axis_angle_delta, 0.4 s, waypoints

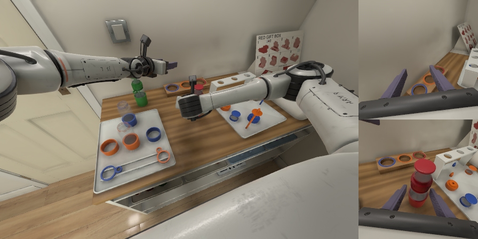R 542 -260 944, 65 -45 -62, -57 -82 0, 72. L 733 -182 1078, 68 -66 -31, -70 -72 0, 72. Base. Head -20 49. Camera 143 -27 1340, 62 -23 -75, -34 -94 0

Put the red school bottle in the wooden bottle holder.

right position: 0.0 0.0 0.0; gripper: 4.7
left position: 0.0 0.0 0.0
base: 0.0 0.0 0.0
